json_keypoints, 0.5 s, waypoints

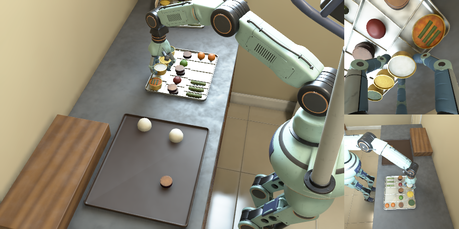R 632 -167 49, -1 0 -100, 96 29 -1, 52, tips 0 -33 146, 30 17 146, -29 17 147. Base. Camera 55 933 1067, 29 -62 -73, -91 -42 -1
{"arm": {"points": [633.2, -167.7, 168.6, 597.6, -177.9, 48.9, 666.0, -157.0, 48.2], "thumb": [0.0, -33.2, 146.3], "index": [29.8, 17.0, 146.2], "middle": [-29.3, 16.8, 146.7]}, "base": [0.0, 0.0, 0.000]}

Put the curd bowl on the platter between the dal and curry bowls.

{"arm": {"points": [633.1, -167.0, 151.6, 605.7, -175.4, 31.7, 659.8, -158.9, 31.5], "thumb": [0.0, -24.9, 144.0], "index": [20.5, 11.5, 143.1], "middle": [-18.3, 11.8, 142.7]}, "base": [-0.5, 0.1, 0.000]}
